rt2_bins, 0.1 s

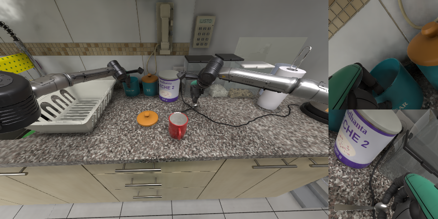R 617 -165 982, 0 -1 -100, 100 -4 0, 5, tips 17 32 107, 18 61 108, 7 44 69, -10 41 63, -21 39 55. L 788 205 982, 30 5 -95, -94 -18 -30, 0, tips 16 -39 124, 17 -52 125, 6 -45 63, -10 -43 56, -22 -42 51. Camera 145 -2 1307, 77 -2 -63, -3 -100 0

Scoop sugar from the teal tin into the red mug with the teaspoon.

0 131 128 122 128 128 143 226 128 128 127 128 128 128 128 128 130 128 128 128 128 128 128 128 128 128 128 128 128 255 128 128 128 128 128 128 128 128 128 128 128 128 128 128 128
